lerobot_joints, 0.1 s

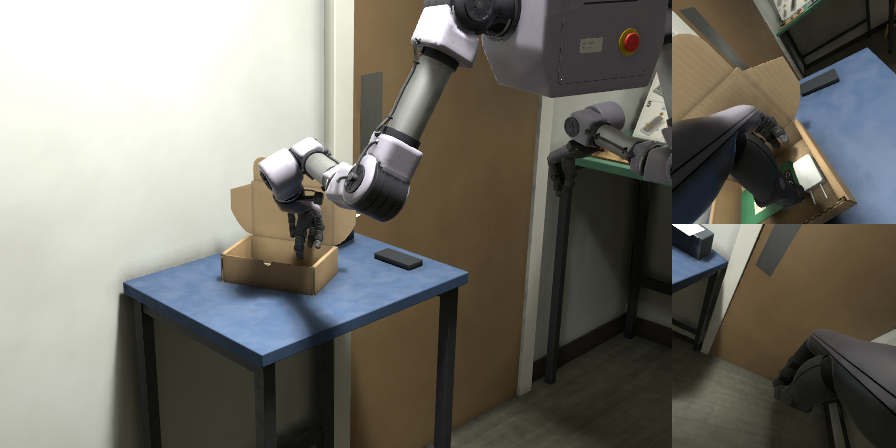R joints -30 4 130 0 -62 0, 313 -290 139, 2 -6 -100, 100 4 1, 0, tips 14 39 124, 21 48 125, 5 49 125, -11 51 122, -29 52 109. L joints -10 31 104 57 -65 -49, 391 344 81, 0 1 -100, -64 77 0, 61, tips 15 -9 124, 24 -85 126, 5 -85 126, -14 -85 122, -36 -85 109. Torso joints 645. Base. Camera -1322 1207 796, 83 -45 -33, -48 -88 0
{"right_j1.pos": -30.0, "right_j2.pos": 4.2, "right_j3.pos": 130.1, "right_j4.pos": 0.3, "right_j5.pos": -62.2, "right_j6.pos": 0.0, "right_grip.pos": 0, "right_thumb_x.pos": 13.6, "right_thumb_y.pos": 38.7, "right_thumb_z.pos": 123.7, "right_index_x.pos": 20.5, "right_index_y.pos": 48.4, "right_index_z.pos": 124.9, "right_middle_x.pos": 5.0, "right_middle_y.pos": 49.2, "right_middle_z.pos": 124.9, "right_ring_x.pos": -11.1, "right_ring_y.pos": 50.6, "right_ring_z.pos": 121.8, "right_little_x.pos": -29.2, "right_little_y.pos": 52.3, "right_little_z.pos": 109.4, "left_j1.pos": -10.0, "left_j2.pos": 30.8, "left_j3.pos": 103.6, "left_j4.pos": 56.8, "left_j5.pos": -65.3, "left_j6.pos": -48.8, "left_grip.pos": 64, "left_thumb_x.pos": 15.0, "left_thumb_y.pos": -8.6, "left_thumb_z.pos": 124.2, "left_index_x.pos": 23.9, "left_index_y.pos": -84.5, "left_index_z.pos": 125.6, "left_middle_x.pos": 5.0, "left_middle_y.pos": -84.9, "left_middle_z.pos": 125.8, "left_ring_x.pos": -14.2, "left_ring_y.pos": -84.8, "left_ring_z.pos": 121.8, "left_little_x.pos": -36.1, "left_little_y.pos": -85.3, "left_little_z.pos": 109.4, "t1.pos": 645.4, "forward.pos": 0.0, "left.pos": 0.0, "turn_left.pos": 0.0}

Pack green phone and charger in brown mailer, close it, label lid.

{"right_j1.pos": -30.0, "right_j2.pos": 4.0, "right_j3.pos": 130.1, "right_j4.pos": 0.1, "right_j5.pos": -62.2, "right_j6.pos": -0.1, "right_grip.pos": 0, "right_thumb_x.pos": 14.2, "right_thumb_y.pos": 42.0, "right_thumb_z.pos": 122.4, "right_index_x.pos": 20.5, "right_index_y.pos": 50.5, "right_index_z.pos": 124.9, "right_middle_x.pos": 5.0, "right_middle_y.pos": 48.9, "right_middle_z.pos": 124.8, "right_ring_x.pos": -11.5, "right_ring_y.pos": 50.5, "right_ring_z.pos": 121.8, "right_little_x.pos": -29.3, "right_little_y.pos": 52.8, "right_little_z.pos": 109.4, "left_j1.pos": -9.4, "left_j2.pos": 36.2, "left_j3.pos": 104.1, "left_j4.pos": 61.8, "left_j5.pos": -65.1, "left_j6.pos": -47.3, "left_grip.pos": 64, "left_thumb_x.pos": 15.1, "left_thumb_y.pos": -8.0, "left_thumb_z.pos": 124.3, "left_index_x.pos": 23.9, "left_index_y.pos": -84.7, "left_index_z.pos": 125.6, "left_middle_x.pos": 5.0, "left_middle_y.pos": -85.1, "left_middle_z.pos": 125.8, "left_ring_x.pos": -14.1, "left_ring_y.pos": -85.0, "left_ring_z.pos": 121.8, "left_little_x.pos": -35.9, "left_little_y.pos": -84.8, "left_little_z.pos": 109.5, "t1.pos": 645.3, "forward.pos": -0.2, "left.pos": 0.1, "turn_left.pos": 0.0}
